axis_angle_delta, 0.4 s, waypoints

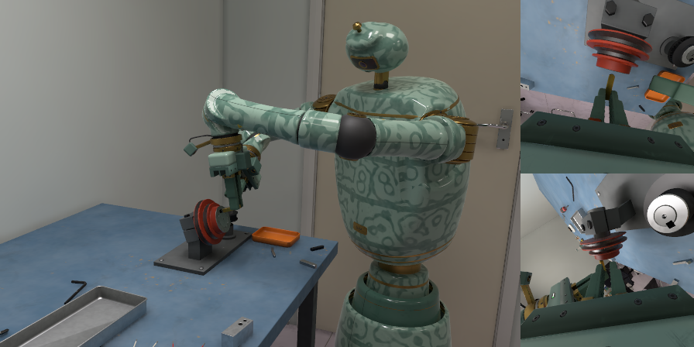R 558 4 144, 59 65 -48, -57 -8 -82, 12. L 584 81 150, -11 14 -98, -76 -65 -1, 9. Camera 1066 1093 496, -46 -86 -24, -88 47 2

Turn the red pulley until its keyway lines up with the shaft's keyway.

right position: 0.0 0.0 0.0
left position: 0.5 -0.6 -0.3; rotation: -0.20 -0.93 -0.32 0.2; gripper: 0.0
